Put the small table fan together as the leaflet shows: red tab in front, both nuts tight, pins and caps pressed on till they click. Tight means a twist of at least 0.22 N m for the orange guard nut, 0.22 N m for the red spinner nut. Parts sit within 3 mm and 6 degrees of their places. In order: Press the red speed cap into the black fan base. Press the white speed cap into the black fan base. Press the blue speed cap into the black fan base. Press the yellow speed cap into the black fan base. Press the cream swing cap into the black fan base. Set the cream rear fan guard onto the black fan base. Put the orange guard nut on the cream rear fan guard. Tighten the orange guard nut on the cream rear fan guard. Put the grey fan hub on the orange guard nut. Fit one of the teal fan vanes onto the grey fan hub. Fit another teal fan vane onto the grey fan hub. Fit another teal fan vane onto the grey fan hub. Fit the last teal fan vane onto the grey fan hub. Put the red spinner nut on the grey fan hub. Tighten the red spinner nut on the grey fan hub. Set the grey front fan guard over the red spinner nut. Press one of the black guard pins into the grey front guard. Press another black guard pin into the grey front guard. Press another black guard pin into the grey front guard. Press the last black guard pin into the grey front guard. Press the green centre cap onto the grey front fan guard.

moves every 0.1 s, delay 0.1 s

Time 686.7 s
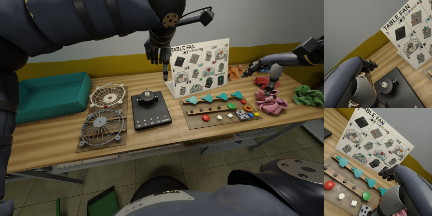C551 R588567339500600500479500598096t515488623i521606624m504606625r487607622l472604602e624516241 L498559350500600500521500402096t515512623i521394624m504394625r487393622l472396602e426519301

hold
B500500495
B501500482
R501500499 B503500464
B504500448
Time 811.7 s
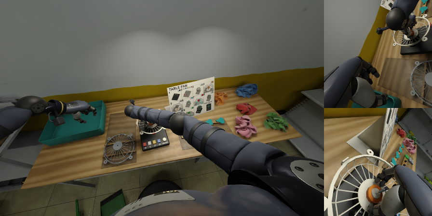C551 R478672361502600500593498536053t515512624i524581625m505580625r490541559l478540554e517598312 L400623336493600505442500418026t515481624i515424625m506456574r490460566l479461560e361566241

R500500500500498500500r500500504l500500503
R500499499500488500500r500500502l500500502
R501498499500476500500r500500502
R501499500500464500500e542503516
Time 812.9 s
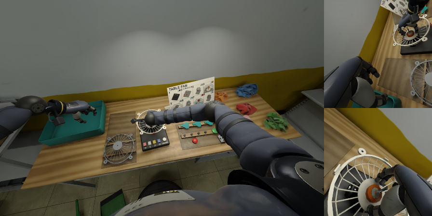C551 R478672361502600502471498596055t515511624i524582625m506582625r490540566l478539560e559589326 L400623336493600505442500418026t515481624i515424625m506456574r490460566l479461560e361566241

R500499501499453501500
R500500501500459501500e501467512
R499500502500468501500
R499499503500483501500
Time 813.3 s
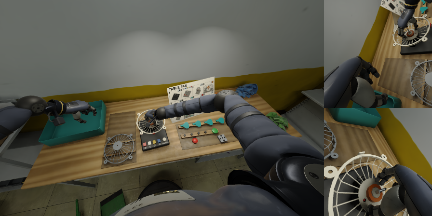C551 R478672360500600502419499559055t515511624i524582625m506582625r490540566l478539560e561577330 L400623336493600505442500418026t515481624i515424625m506456574r490460566l479461560e361566241

R499498503500495501500
hold
hold
R501501500t500504500i500496500m500496500
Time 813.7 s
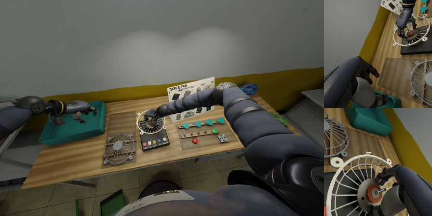C551 R478672361499600502414498550055t515511624i524582625m506582625r490540566l478539560e560575331 L400623336493600505442500418026t515481624i515424625m506456574r490460566l479461560e361566241

R500503500t500512500i500488500m500488500
Rt500512500i500488500m500488500
R500501499500502500500t500503500i500499500m500499500
R500500499500513500500t501512498i499496499m500496498r500500498l501501498
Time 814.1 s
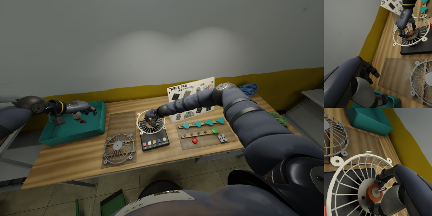C551 R478673361499600502414498551039t515519625i524573626m506573626r490540566l478539560e560576331 L400623336493600505442500418026t515481624i515424625m506456574r490460566l479461560e361566241

R500500499500527500500t502524493i499490497m500491496r500500497
R500500500500541500500t503530490i499485496m499486495l501500497e503535486
R500499501500550500500t503527492r500500497l501500497
R500499502501555500500t503528491i498484496m499484495r500500497e475528489
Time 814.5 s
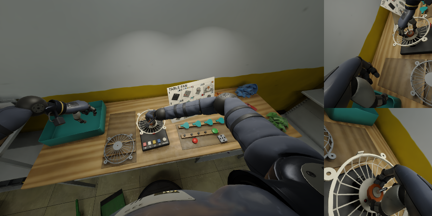C551 R478673361500600501437499578034t515523624i524573625m506573625r490540564l479540558e563587326 L400623336493600505442500418026t515481624i515424625m506456574r490460566l479461560e361566241

R500499502501554499500l500500498
R500499501501546499500r500500497l500500498
R501499501500536499500t503530491i498486497l500500498
R501499501500520499500e481504497
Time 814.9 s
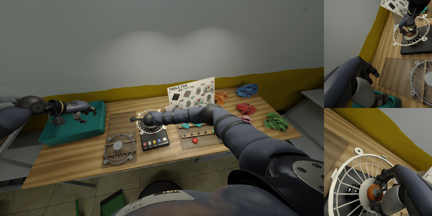C551 R478673361501600501514499599034t515523624i524571625m506572625r490540560l479539554e548599321 L400623336493600505442500418026t515481624i515424625m506456574r490460566l479461560e362566241

R501499500501507499500t503530490r500501497l500501498
Rt502529491m500486496
R502499500500500500500t502527492i498487497m500487496
Rt501520495i498491498m500490497
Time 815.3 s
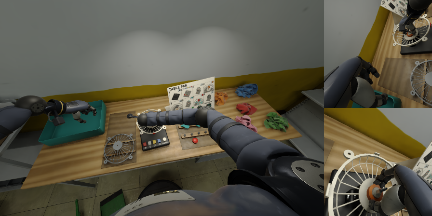C551 R478673361502600501526498597034t515523624i524571625m506572625r490541558l479540552e546599320 L400623336493600505442500418026t515481624i515424625m506456574r490460566l479461560e361566241

Rt500507499i499497500m500497499r500500501
R501498500500498500500t500499500i500501500m500501500l500500501
R501497500500488500500t500498500i500502500m500502500
R501497500500477500500t500498500i500503500m500503500
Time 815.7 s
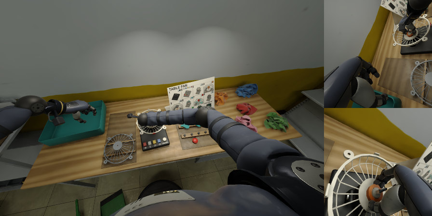C551 R478672361502600501523499597037t516521625i524573626m506573625r490541558l478540552e546598321 L400623336493600505442500418026t515481624i515424625m506456574r490460566l479461560e361566241

R501498500500466500500t500497500i500504500m500504500e528486508
R501499500500459500500t499491500i500508500m500509500r500500502l501499502
R501499500500455500500t499490499m500507500l501498503e531479509
R501500498499455500500t499494500r500499506l501498503
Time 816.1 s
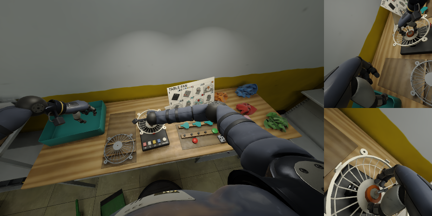C551 R478672361501600502473498596050t515514625i524579626m506579625r490541559l479540554e556594324 L400623336493600505442500418026t515481624i515424625m506456574r490460566l479461560e361566241

R501501499499462501500t500499500l500499503
R500502499500470501500r500500504e508481507
R500501499500482501500r500500502l500500502
Rt500501500r500500502
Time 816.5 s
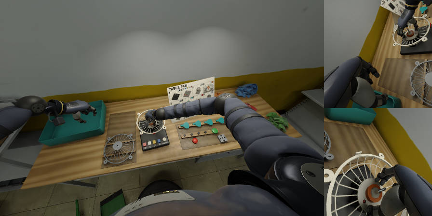C551 R478672361500600503429498570056t515511624i524581625m506582625r490540565l479538557e564584327 L400623336493600505442500418026t515481624i515424625m506456574r490460566l479461560e361566241

R500500499l500500501
Rl500501501
hold
Rl500501501
R500501499t500508500i500492500m500492500
R500502499t500512500i500488500m500488500
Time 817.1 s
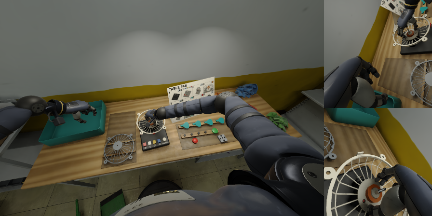C551 R478672361499600502428498570053t515513625i524580625m506581625r490540566l478539559e564584327 L400623336493600505442500418026t515481624i515424625m506456574r490460566l479461560e361566241

Rt500512500i500489500m500488500
R500501500t500504499i500498499m500498499
R500500500500504500500t501513497i499495499m500496498r500501498l501500498
R500500499500512500500t502525493i498489497m500490496r500500497
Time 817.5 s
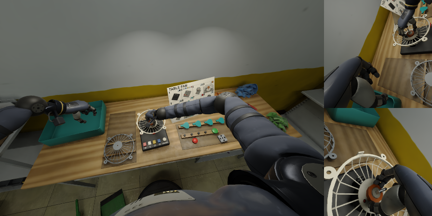C551 R478673361500600502430498571037t515520624i524572625m506573625r490540566l478539559e564585327 L400623336493600505442500418026t515481624i515424625m506456574r490460566l479461560e361566241

R500500500500521500500t503530491i498486497m500487496l501500497
R499500500500528500500r500500497
R499499500500531500500t504530491i498483496m500485495r500500497l500500498e485516494
R499499500500532500500r500500497l500500498
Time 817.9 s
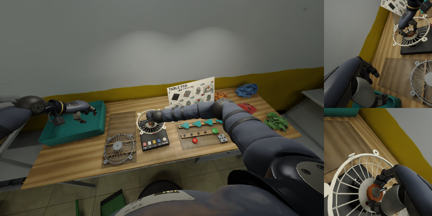C551 R478673361500600502461499592034t514522624i524572625m506572625r490540562l479539556e561592324 L400623336493600505442500418026t515481624i515424625m506456574r490460566l479461560e361566241

R499499501500533499500r500500497l500500498
R500499500500533499500
R500499500501533499500t507530490i498485496r500501497l500501498e472511494
R500499500501533499500t508528492i498486497m499486496l500501498
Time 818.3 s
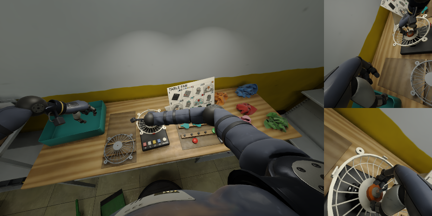C551 R478673361501600501508499600034t511522624i525571625m507572625r491540559l479540554e551598321 L400623336493600505442500418026t515481624i515424625m506456574r490460566l479461560e361566241

R501499500500530500500t509527492m499487496l500501498
R501499500500525500500t511526493i497488497r499501498l500501498
R502500500500517499500t512523494i497489497m499487496
R503500499500509499500t510520496i497491498m499489497r499501499l500501499
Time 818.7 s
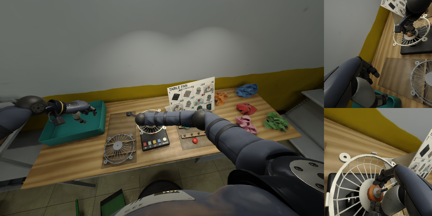C551 R477673361501600501540498592033t512523624i525569625m507573625r490541557l478541552e543601319 L400623336493600505442500418026t515481624i515424625m506456574r490460566l479461560e362566241

Rt509517496i497493498m499490497r500502499
Rt509516496i497494498
Rt508515497
R503500499500504500500t507516496m499489496e496498501
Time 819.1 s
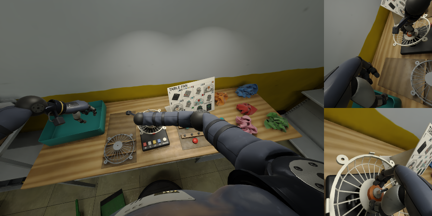C551 R477673361502600501544498590033t515523624i525570625m507573626r490543556l478542551e541601318 L400623336493600505442500418026t515481624i515424625m506456574r490460566l479461560e362566241

R503500499500511500500t507521494i497489497m499486495
R503500499499517499500t507525493i497488497m498485495
R504500498499519499500t507527492i497488497m498484495
R504500497500515499500t508527491i497488497m498483494
